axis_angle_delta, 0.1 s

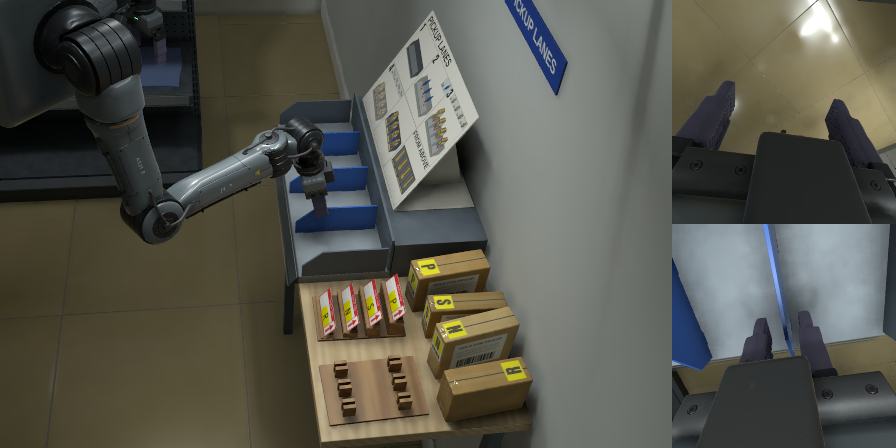R 463 -376 106, 17 -15 -97, -65 -76 0, 30. L 537 315 154, 0 0 -100, 0 -100 0, 94. Base. Camera -573 -1225 1397, 56 43 -71, 66 -75 7

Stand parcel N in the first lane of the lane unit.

right position: -1.4 -1.7 3.3; rotation: -0.17 -0.54 0.82 1.9; gripper: 6.9
left position: 0.0 0.0 0.0
base: 0.0 0.0 0.0
